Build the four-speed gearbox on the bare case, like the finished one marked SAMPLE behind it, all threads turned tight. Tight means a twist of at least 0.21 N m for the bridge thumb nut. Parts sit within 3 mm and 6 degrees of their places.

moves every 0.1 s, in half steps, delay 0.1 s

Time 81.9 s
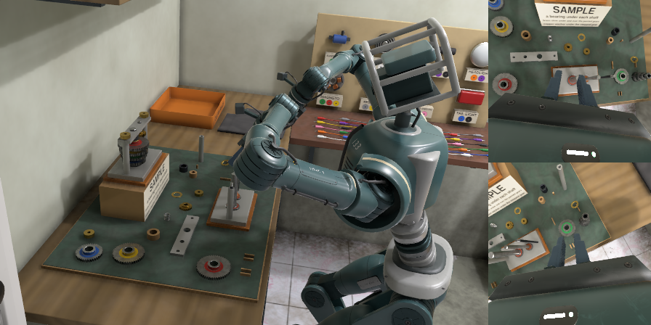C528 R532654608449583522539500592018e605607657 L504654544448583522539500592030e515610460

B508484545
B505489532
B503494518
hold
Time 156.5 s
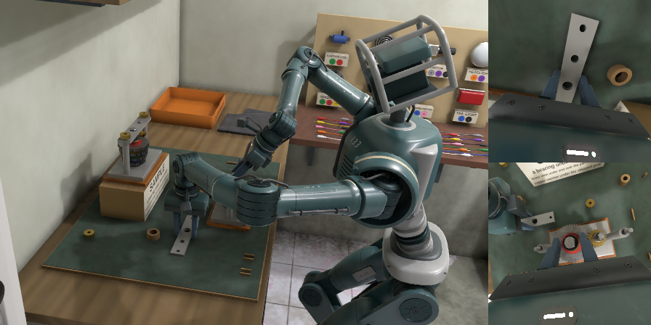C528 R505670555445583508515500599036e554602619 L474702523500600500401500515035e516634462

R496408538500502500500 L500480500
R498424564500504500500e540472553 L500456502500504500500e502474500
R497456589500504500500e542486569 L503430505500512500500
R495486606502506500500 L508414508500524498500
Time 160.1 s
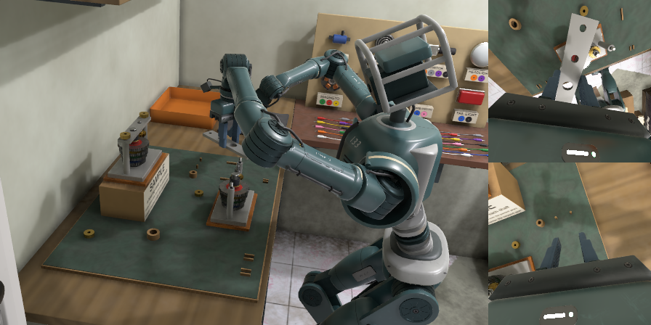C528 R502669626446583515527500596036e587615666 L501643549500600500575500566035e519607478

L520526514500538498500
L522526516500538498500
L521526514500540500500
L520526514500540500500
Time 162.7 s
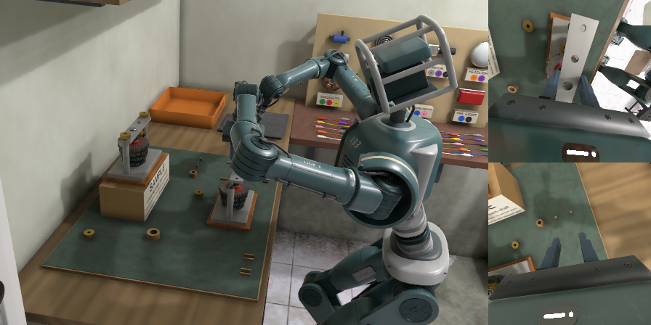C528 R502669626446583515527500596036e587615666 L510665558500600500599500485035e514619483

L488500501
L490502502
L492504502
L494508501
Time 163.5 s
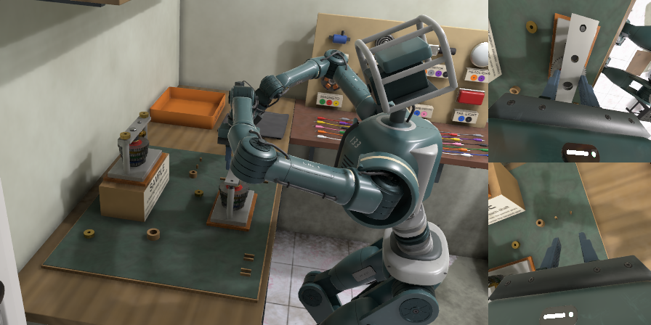C528 R502669626446583515527500596036e587615666 L507667558500600500599500485035e513621484

hold
hold
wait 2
L501502504
hold
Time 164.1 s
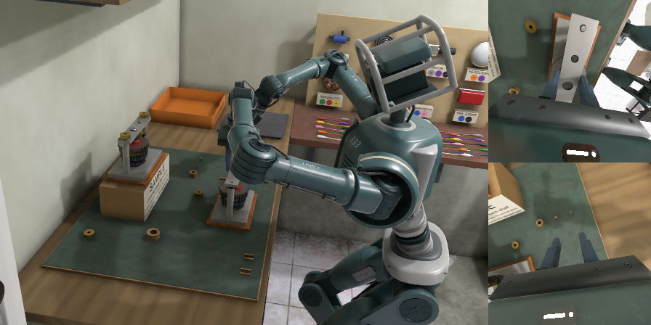C528 R502669626446583515527500596036e587615666 L507668558500600500599500485035e513621484

L500502500
L500502498
L499502494
L497502497
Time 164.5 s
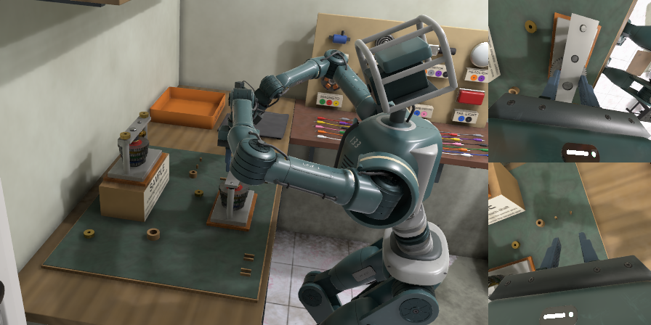C528 R502669626446583515527500596036e587615666 L507669558500600500599500485035e513621484

L496502501
L497502503
L498502500
L502504500
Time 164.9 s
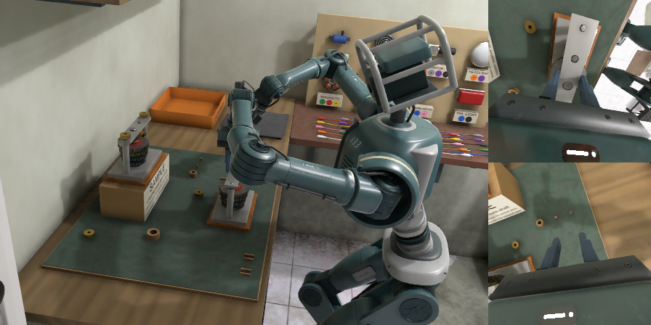C528 R502669626446583515527500596036e587615666 L507669558500600500599500485035e513622483

L504502499
L504502499
L500500500
L498500500
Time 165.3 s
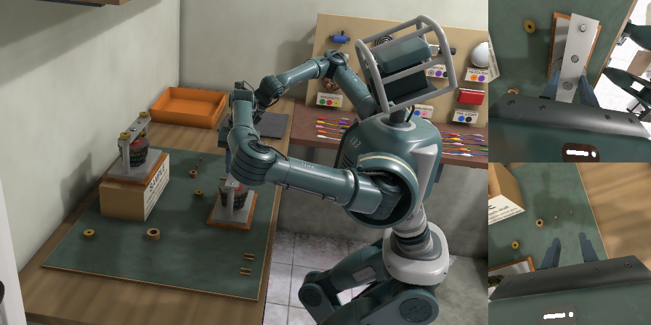C528 R502669626446583515527500596036e587615666 L507670558500600500599500485035e513622483

hold
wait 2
L500502500
hold
L500502500
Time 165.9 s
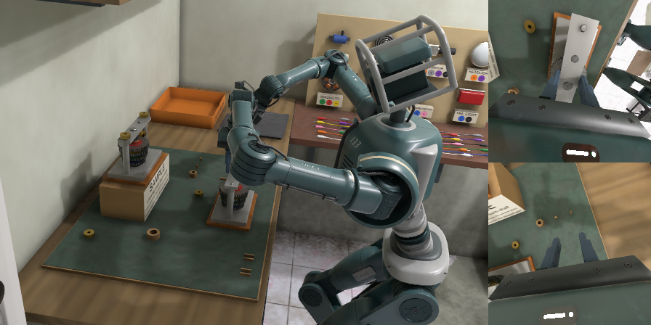C528 R502669626446583515527500596036e587615666 L507670558500600500599500485035e513622483

hold
hold
L500504500
L500506500
L500506500
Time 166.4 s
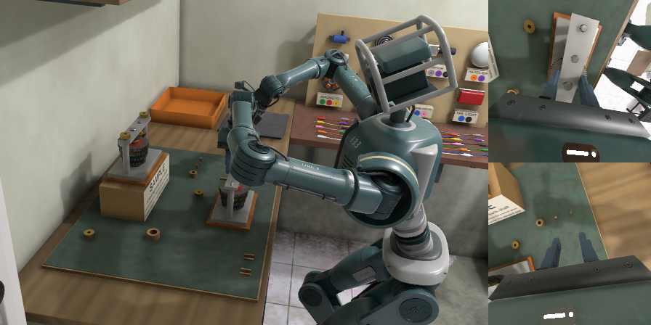C528 R502669626446583515527500596036e587615666 L507670558500600500599500485035e513622483

R500498500 L500506500500500500510
R500488498 L500506500500500500506
R501476496500498498500 L500502500
R504462483499490494500 L498486500
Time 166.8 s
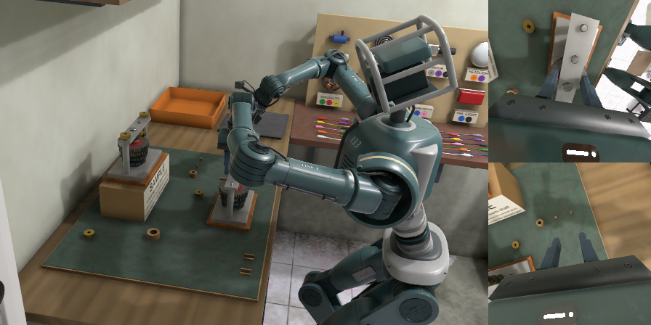C528 R502668626446583515527500596036e588615666 L507671558500600500599500485045e513623483

R507458466498480490500 L496468499
R508464453497472486500 L484446493504494499500
R507476449497468484500 L468430487508488498500
R506484445498466482500e477484480 L441440476512478499500
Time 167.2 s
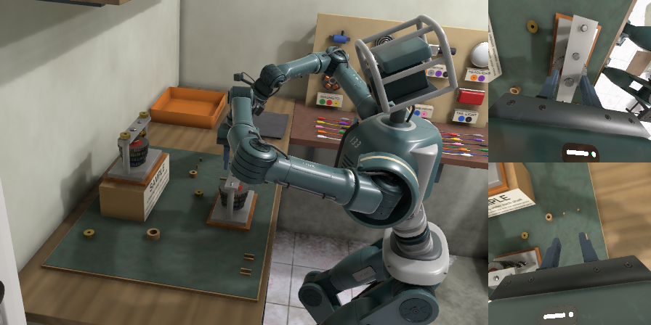C528 R503660620450586507514500599036e587612665 L505665557500600501599500486041e514620483

R504490446500466482500 L419466467516472500500
R498494445502466481500 L405494460521466502500
R495500448502466483500 L403514458521466502500
R490506447502466483500 L403524460521466503500
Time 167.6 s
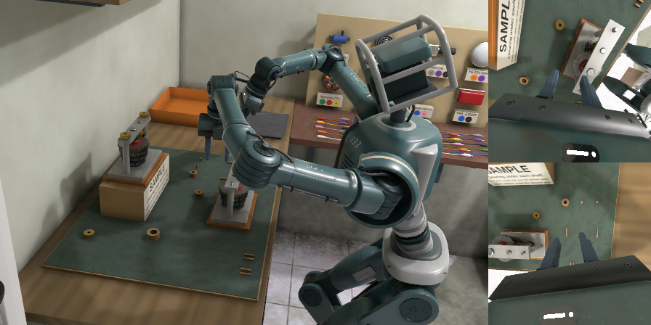C528 R504658608461592496490500599036e581609660 L490657551499599513600500505041e515620475

R489512449504466483506 L405528460519466504500
R482522449504466483500 L403530458520466506500
R477530450507466484500 L405530460520466508500
R469540452507466484500 L405530460518466508500
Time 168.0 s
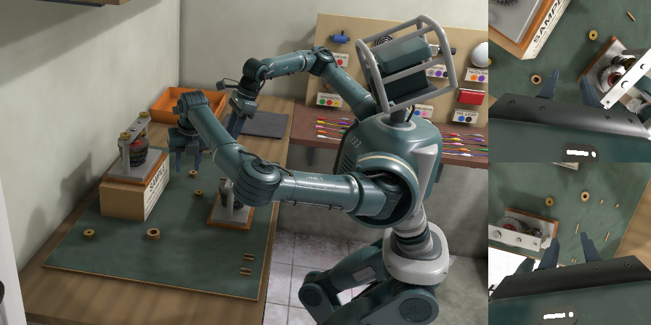C528 R501660597475596491465500594042e571610652 L470662543492596526595500530041e515627468

R461550453509466486500 L405528460519466510500
R453562455509466486500 L405530458519464510500
R449570456509466486500 L407528459517464513500e502520489
R447574456512466487500 L407528459515466513500e500514498
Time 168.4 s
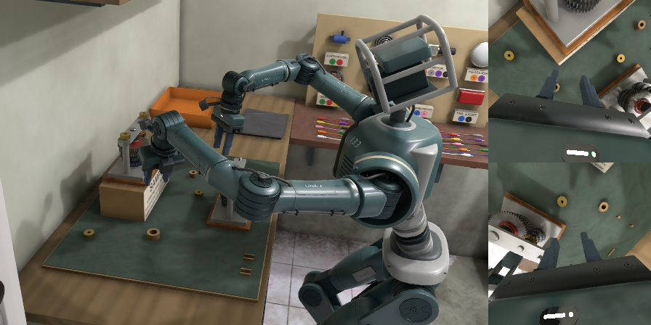C528 R493670588488599492443500582042e557615640 L450669534479591535585499553041e515632464

R448576458512468489500 L405528458516466515500
R453576463510472492500 L405528458516466515500
R463570473509478494500 L405530460514466517500
R479554486505488497500 L407532461512466518500
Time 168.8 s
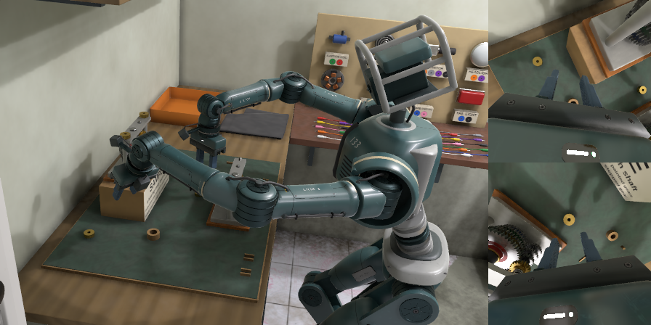C528 R483685579499600498426501567042e546626621 L430675525461584538569499572041e515636465

R493536495502496500500 L414538464512468516500
R498518500 L432552472509474514500
L453566482505482511500
L476560493
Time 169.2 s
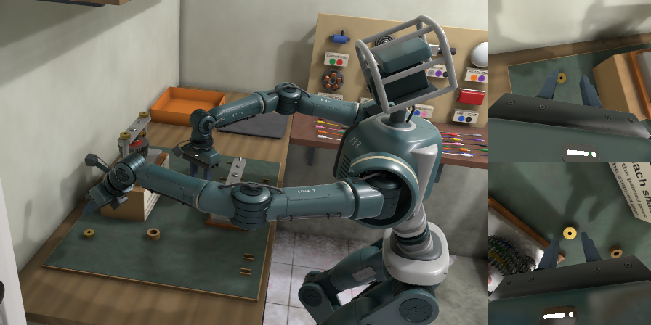C528 R480694577500600500422500563042e544632615 L413683517445576534551499586041e513642471

L491542498500496502500
L498520502
hold
hold
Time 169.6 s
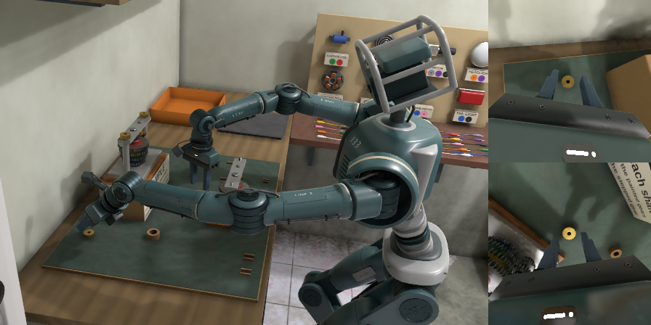C528 R480694577500600500422500563042e544632616 L409693516441574532547500588041e512647474

hold
R500508500500500500495
R500514498
R500526498
R500532498
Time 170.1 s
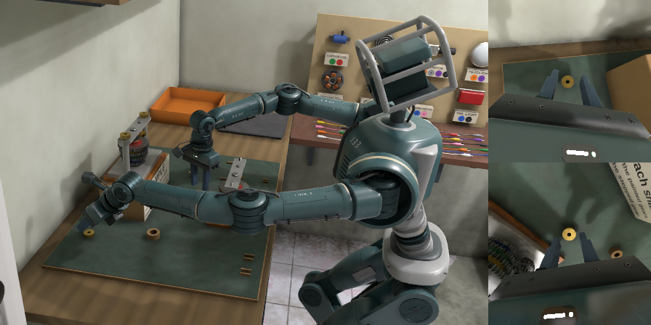C528 R480695577500600500422500563037e543632615 L409693516441574532547500588041e512647474

R498530498
R498520498
hold
hold
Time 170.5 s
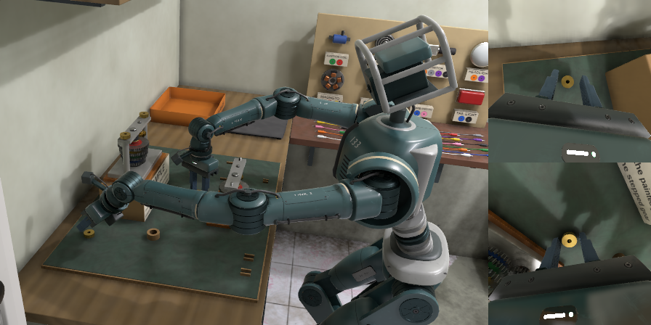C528 R479701577500600500422500563037e543635615 L409693516441574532547500588041e512647474

R500500500
R500500500500500500463
hold
hold
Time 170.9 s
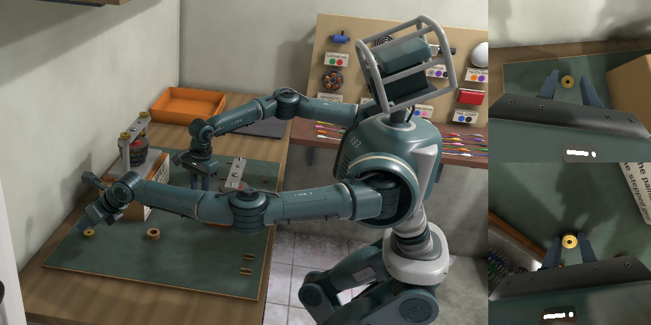C528 R480701577500600500422500563029e543636615 L409693516441574532547500588041e512647474

hold
R500494500
R500480500
R504456499500496500500
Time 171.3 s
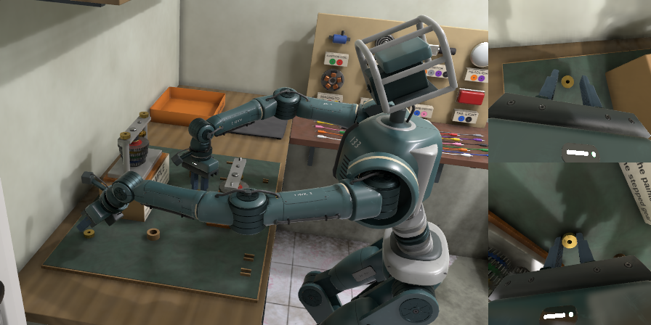C528 R480701577500600500422500563027e543635615 L409693516441574532547500588041e512647474

R510430500500490500500
R518412500500482500500e512446518
R529408500500472500500e515442523
R535416500500464500500e518446527
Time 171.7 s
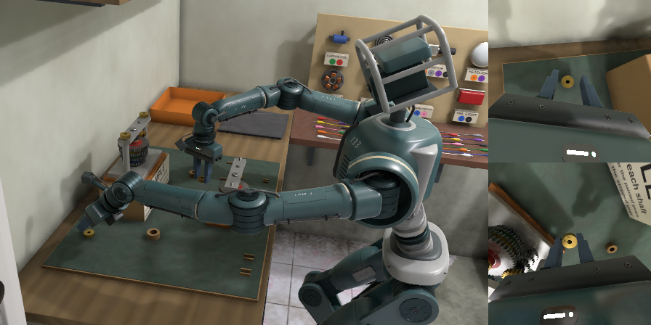C528 R482686576500600500417500555027e544628617 L409693516441574532547500588041e512647474

R539432500500460500500
R539444502500460498500
R541452501500460498500
R541458501500460498500
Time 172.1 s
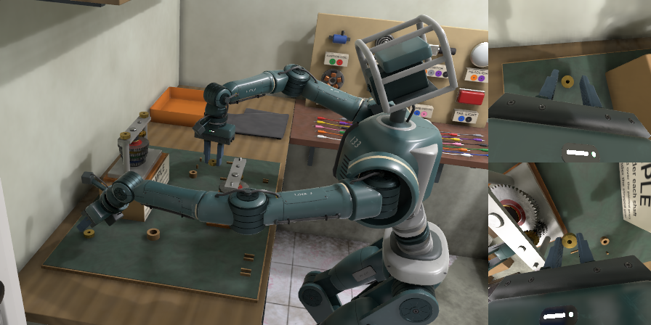C528 R491672577500600500404500529027e548619623 L409693516441574532548500588041e512647474

R541462501500460500500
R539464502500460500500
R540464504500460500500
R540466504502460498500
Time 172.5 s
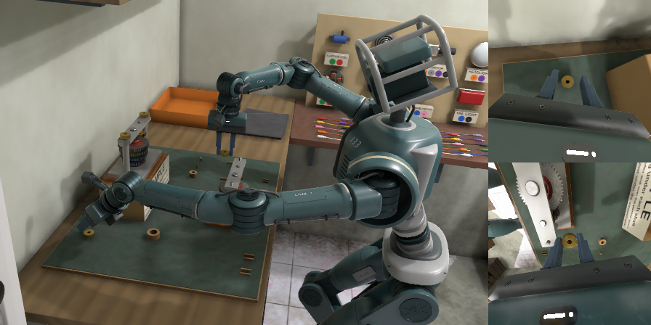C528 R499664577499600500400499500027e552614629 L409693516441574532548500588041e512647474

R542468503502460498500
R539484502500462500500
R535506502500466500500
R525524503500476500500
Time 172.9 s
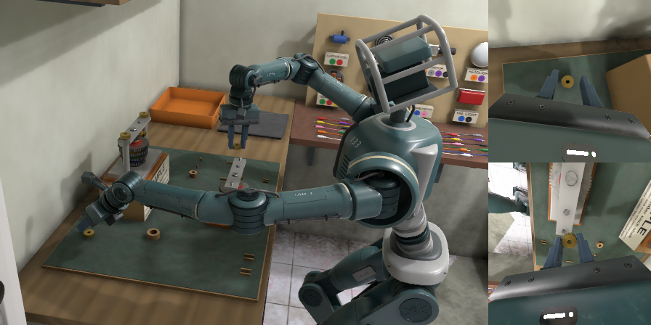C528 R508659578499600500404499472027e555612634 L409693516441574532547500588041e512647474

R513530501500486498500
R504526501
hold
hold
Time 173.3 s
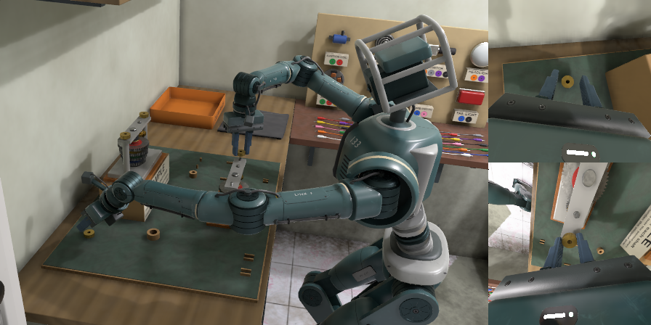C528 R510665578500600500407500464027e556615636 L409693516441574532547500588041e512647474

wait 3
R500502500
R500508500
R500512500
R500512500
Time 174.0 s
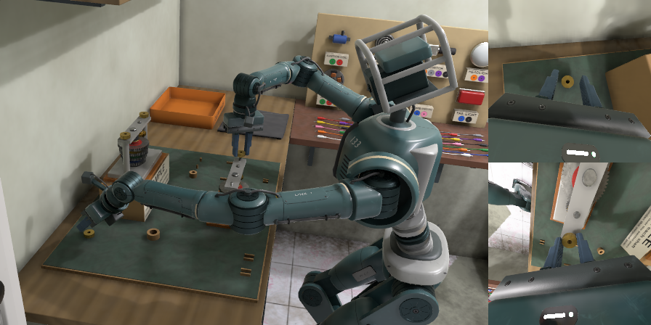C528 R510665578500600500407500464027e556615637 L409693516441574532547500588041e512647474

R500510500
R500510500
R500508502
R500506502500500500500
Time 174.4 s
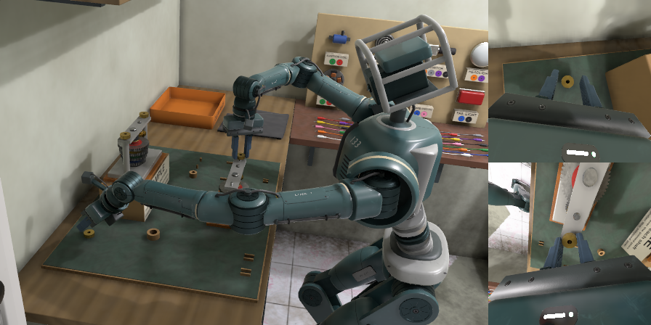C528 R510667578500600500407500464027e555616637 L409692516441574532547500588041e512647474

L500502500
hold
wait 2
R500506500500546500500
R500504500500592500500
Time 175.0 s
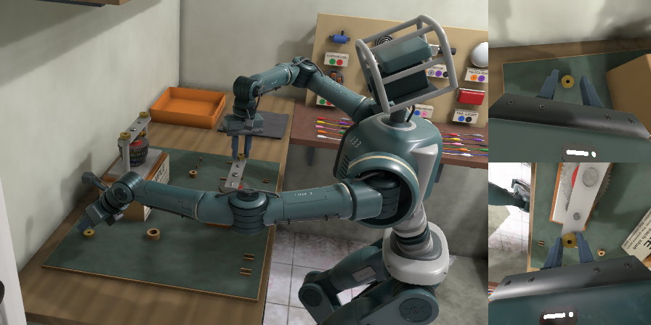C528 R510667578500600500407500464027e555616637 L409693516441574532547500588041e512647474

R500504500500614500500
R500504500500614500500e507478496
R500504500500616500500
R500504500500616500500
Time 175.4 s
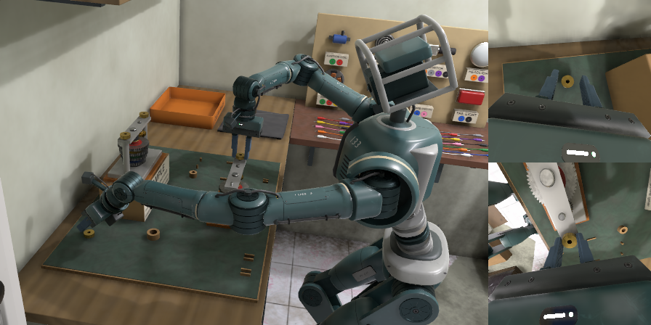C528 R510667578500600500403500524027e556613636 L409693516441574532547500588041e512647474

R500504500500618502500
R498504500500618502500e510474492
R498502500498616500500
R498502500500616500500
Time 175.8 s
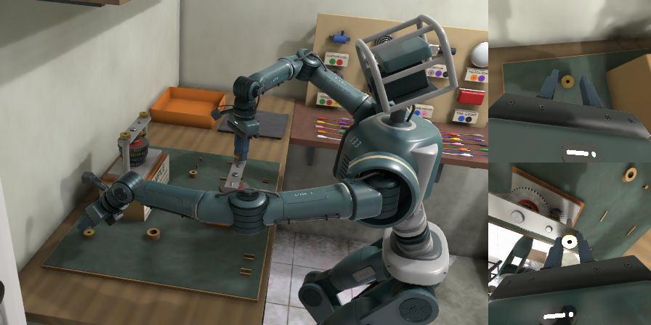C528 R510667578500600500461500592027e558608635 L409693516441574532547500588041e512647474

R498502500500616500500
R498502500500616502500e510472488
R498502500500614502500
R498502502500616502500
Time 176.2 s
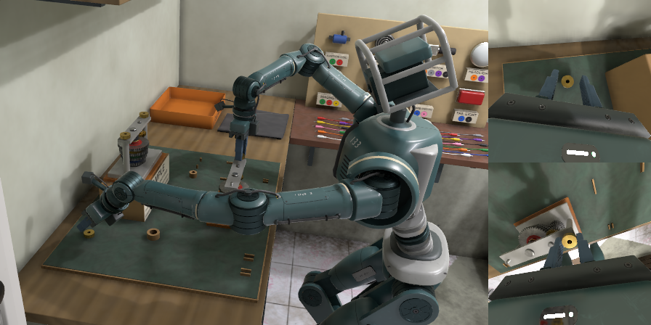C528 R510667578500600500542500591027e560603632 L410693516441574532547500588041e512647474

R498502502498616500500e513470483
R498500502498614500500
R498500502500616502500
R498500502500602502510
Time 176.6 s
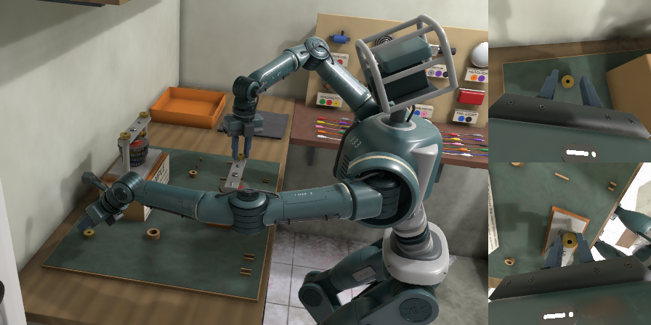C528 R510667578500600499595500531027e562597629 L409693516441574532547500588041e512647473

R498500502500526502508
R500500500500444500500
R500500500502400500500
R500500500502390500500
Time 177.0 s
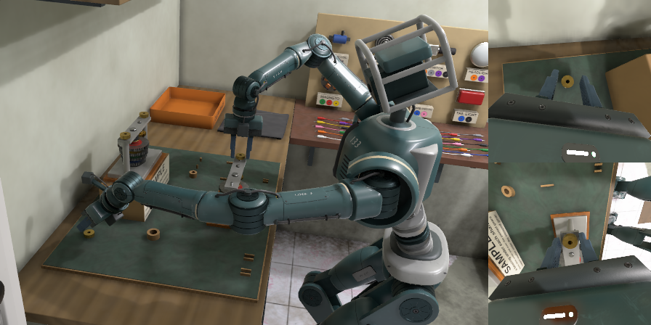C528 R510667578500600500600500508035e563596628 L409693516441574532547500588041e512647474

R500500500500390500500
R500500500500392500500
R500500500500394500500
R502500498502392500500e492520510
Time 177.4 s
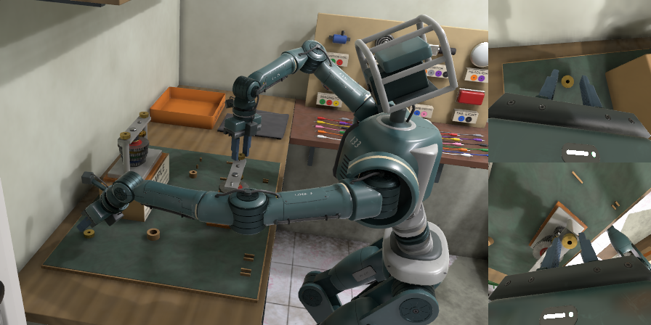C528 R510667578500600500565500576035e560602632 L409693516441574532547500588041e512647474

R500502500502392500500
R500500500500390500500
R500500500500392500500
R500500500500392500500
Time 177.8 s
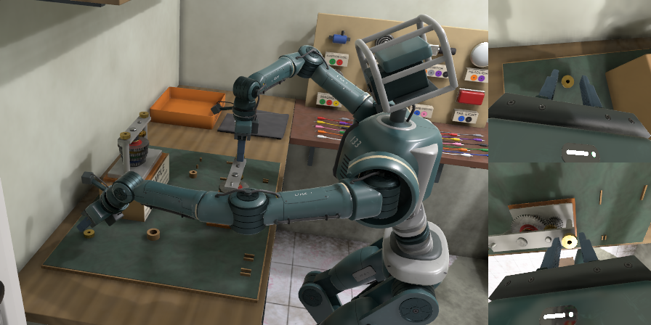C528 R510667578500600500493500600035e558607634 L409693516441574532547500588041e512647474

R500502500502392500500e495518505
R500500500500392500500
R500500498500390500500
R500500500500390500500
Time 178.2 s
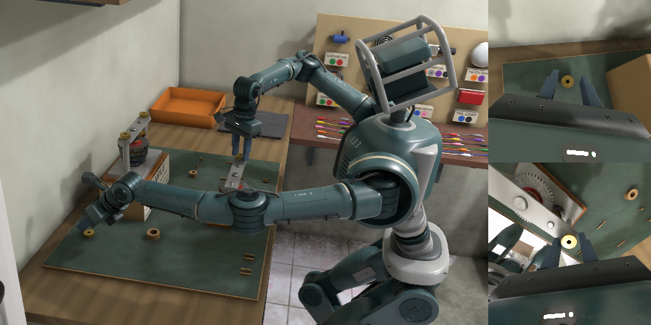C528 R510667578500600500425500566035e557611636 L409693516441574532547500588041e512647474

R500502500502392500500
R500500500502392500500
R500500500502392500500e497512503
R500500500500392500500
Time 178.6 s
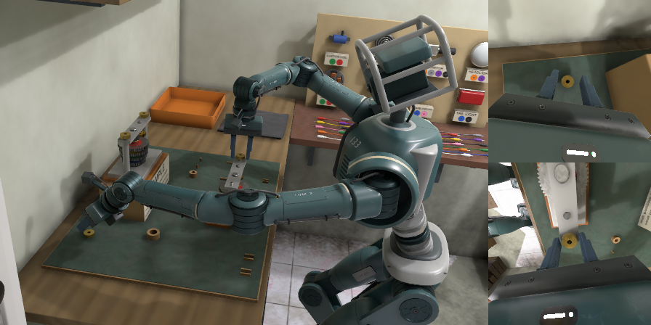C528 R510667578500600500400500493035e556616637 L409693516441574532547500588041e512647474

R500500500500392500500
R500500500502392500500
R500500500502392500500
R500500500500406498490
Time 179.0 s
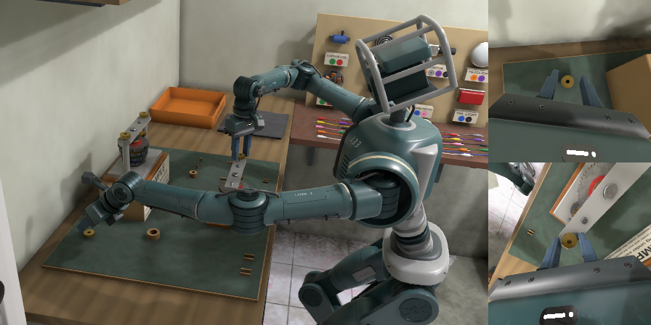C528 R510667578499600500434499425035e555619637 L409693516441574532547500588041e512647474

R500500500500476500500
R500500500500556500500e504486499
R500500500500600500500
R500500500500610500500
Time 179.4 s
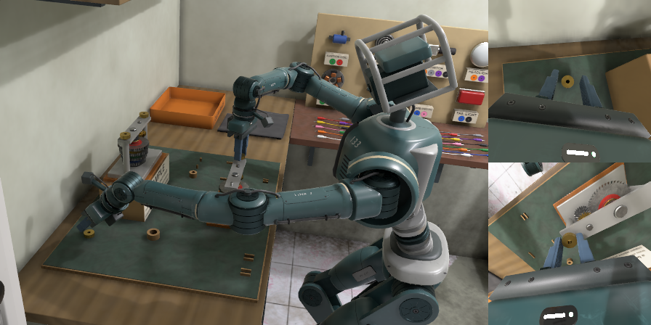C528 R510667578500600500450500414028e554620637 L409693516441574532547500588041e512647474

R500500500500608500496
R500500500500610500500e505482497
R500500500498608500500
R500500500498608500500
